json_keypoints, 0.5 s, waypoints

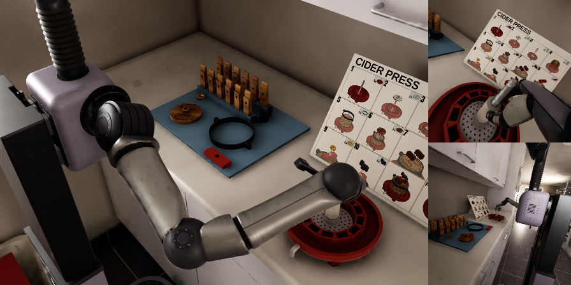R 389 -472 116, 2 34 -94, 100 -1 1, 21, tips 13 22 104, 20 57 105, 5 54 105, -8 36 47. Base. Camera -236 -894 868, 46 63 -63, 78 -63 -7
{"arm": {"points": [387.1, -512.9, 229.3, 368.6, -472.1, 116.1, 409.7, -472.6, 116.6], "thumb": [12.9, 22.3, 104.2], "index": [19.7, 57.5, 105.3], "middle": [5.2, 54.4, 104.9], "ring": [-8.4, 35.8, 47.0]}, "base": [0.0, 0.0, 0.000]}

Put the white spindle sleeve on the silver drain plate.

{"arm": {"points": [386.9, -512.6, 226.0, 366.1, -471.7, 112.8, 411.7, -472.3, 113.4], "thumb": [12.9, 19.3, 104.3], "index": [19.8, 60.6, 105.4], "middle": [5.2, 57.7, 104.9], "ring": [-8.4, 35.8, 46.9]}, "base": [0.1, 0.1, 0.000]}
